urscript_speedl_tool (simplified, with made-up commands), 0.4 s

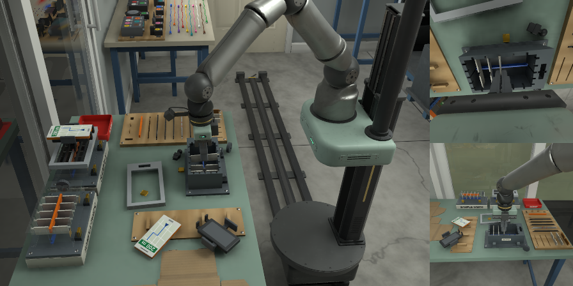R -25 756 989, 6 100 0, -7 0 100, 2. Base. Camera 1674, 1 58 81, 100 -1 0

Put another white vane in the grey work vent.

speedl(in_tool([0.003, 0.002, 0.006, 0.00, 0.00, 0.00]), a=5)
rq_move(255)
set_base([0.000, 0.000, 0.000])
